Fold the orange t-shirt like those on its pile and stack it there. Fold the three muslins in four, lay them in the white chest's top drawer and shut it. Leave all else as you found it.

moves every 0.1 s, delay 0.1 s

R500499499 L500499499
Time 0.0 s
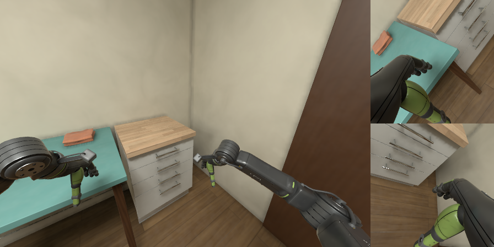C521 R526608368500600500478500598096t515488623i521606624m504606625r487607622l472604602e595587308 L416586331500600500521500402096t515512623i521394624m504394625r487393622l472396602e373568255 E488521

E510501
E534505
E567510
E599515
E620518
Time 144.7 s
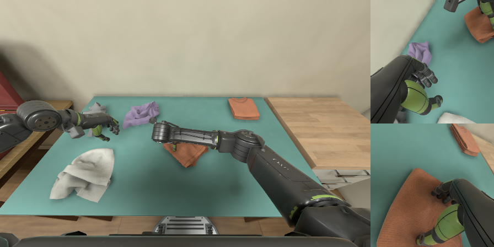C548 R495637341501600500576499565086t515498625i521597626m504599625r488594621l472594607e551589308 L422605331500600501450501414025t515473624i521433625m504433625r487433621l472431609e367556247 E500548

R500500499500514500500
R500499499499514500500
R501499499499514500500
R501500499500514500500
R501500499500514500500
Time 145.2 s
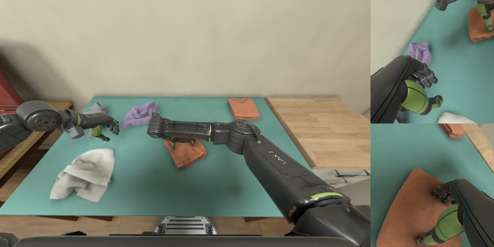C548 R495637341500600500589500545086t515498625i521597626m504599625r488594621l472594607e545581311 L422605331500600501450501414025t515473624i521433625m504433625r487433621l472431609e367556247 E500548

R501499499500514500500
R501500499500514500500
R500500500500514501500
R501500500500514501500
R501499499500514500500
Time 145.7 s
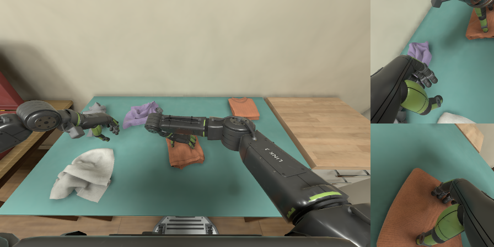C548 R495637342500600500599500517086t515498625i521597626m504599625r488594621l472594607e540577312 L422605331500600501450501414025t515473624i521433625m504433625r487433621l472431609e367556247 E500548

R501500499500512500500
R501500499500509500500
R500500498500505500500
hold
R501500499
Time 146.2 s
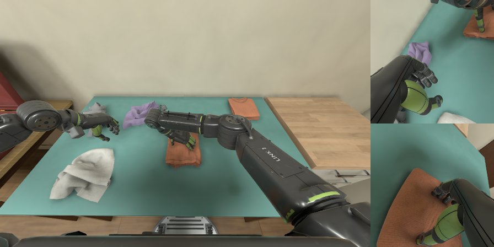C548 R495637341501600500600499497086t515498625i521597626m504599625r488594621l472594607e537575312 L422605331500600501450501414025t515473624i521433625m504433625r487433621l472431609e367556247 E500548

hold
hold
R501490499e501487503
R501479500500498501500e504477506
R502472500500496501500e505474507
R503471499500494501500t500495500i500504500m500502500r499508501l500507497e504474507
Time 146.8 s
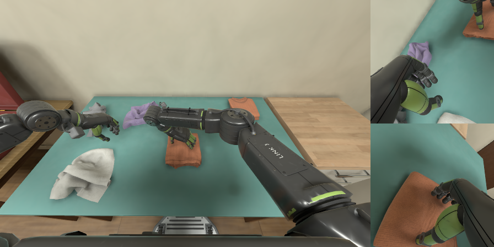C548 R496633341500600500600500498086t515498625i521597626m504599625r488593621l472594607e538571313 L422605331500600501450501414025t515473624i521433625m504433625r487433621l472431609e367556247 E500548

R503478499500493500500
R503488500500494500500m500502500
R502495500
R501498499500499500500
hold
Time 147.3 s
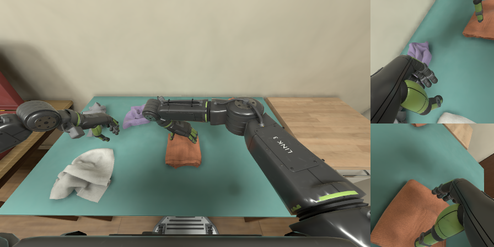C548 R496624341500600500600500508093t515493624i521601626m504601626r487601622l472600605e541562315 L422605331500600501450501414025t515473624i521433625m504433625r487433621l472431609e367556247 E500548

R501499499t500502500m500498500r500499499l500498501 Lt500502500i500498500m500498500r500497500l500498500
R502497499500497500500t500511500i500491500m500489500r500489499l501490504 L503499500t500513500i500487500m500487500r500488500l500487500
R504495500501493500500t500511500m500489500l501490504 L504499501500499500500
R507493501501489500500t500510500i500491499m500489500r500488500l500488503 L507499502499498499500r500490500
R508492502501485500500t500510500i500492499m500488500r500488500l499496500 L510499503499498499500
R508492502501482501500t500510500i500490500m500490500r500494500l499499499e515484503 L512500505499498499500
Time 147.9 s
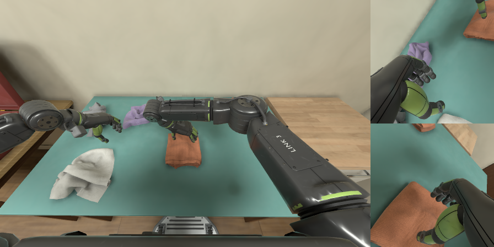C548 R497622342500600501599500515074t515503625i521593626m504591626r487591621l473588609e544561316 L423605332501600500451501413047t515484625i521422625m504422625r487422621l472419609e367557249 E500548

R508492502502482501500t500503500i500495500m500495500r500495500l499503498e514477503 L513500505500498499500
R508493502502483501500t500502500i500495500m500497500r500497500l499503498e514481502 L514500505500498499500
R508493502502483501500t500499500i501500500m500499500l499500498e515488501 L514501506499498499500
R509494504502482501500t500505500i500498500m500498500e519488500 L515502507499498498500
R509497504501482501500t500503500i500497500m500499500l500503498 L517503507499498498500
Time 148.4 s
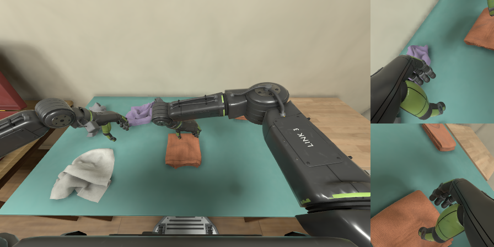C548 R501619344498600504587500550055t515511625i521583625m504580626r487581621l473583611e553552317 L430607335503600499454500411051t515486624i521421625m504420625r487420621l472418609e368560256 E500548

R508496503501483501500t500505500i500496500m500498500l500501499 L517501507499497498500
R508497503502483502500t500500499i500498500m500501500 L517500507500497498500
R508499504502483502500m500501500 L519502507499498498500
R509500505502483502500t500499500e525501497 L521503509499498498500
R509500505502483502500 L522504510499497498500
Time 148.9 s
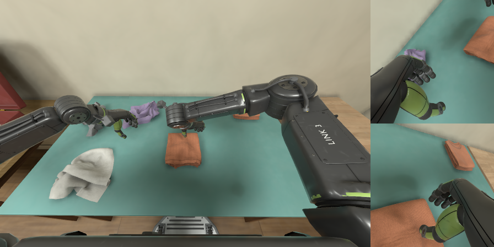C548 R505617346494600505565500576050t515514624i521580625m504580626r487580621l473583609e564547316 L439607339507600496458500409051t515486624i521421625m504420625r487420621l472418609e372565265 E500548

R509501506502483503500 L524505510499497498500
R509501506502483503500 L526506511499497497500
R509502506501483503500 L526506512499497497500
R509502506501482503500 L527507512500498497500
R508503506501482504500 L528508512500498497500
